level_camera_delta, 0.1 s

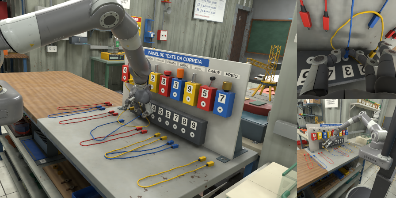R 1 405 1177, 9 91 40, -75 -21 63, 7, tips 0 -15 174, 30 99 175, 0 16 176, -30 100 175. Base. Camera 467, 2 27 96, 100 -9 0

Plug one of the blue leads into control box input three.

R505493502500500500493t500529484i500500500m500456473r500499500 B500500500
